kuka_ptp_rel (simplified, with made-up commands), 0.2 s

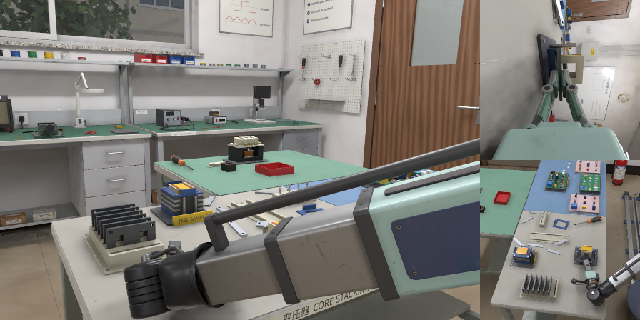R joints -36 68 84 84 -75 -107 28, 578 123 35, 25 -96 -11, 0 -12 99, 6. Torso joints 611. Base. Camera 25 510 343, 83 -52 -19, -53 -85 2

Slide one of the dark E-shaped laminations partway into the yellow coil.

PTP_REL {A1 0.39, A2 -0.19, A3 -1.2, A4 -1.2, A5 -0.12, A6 0.40, A7 0.10}
GRIP(0.0)
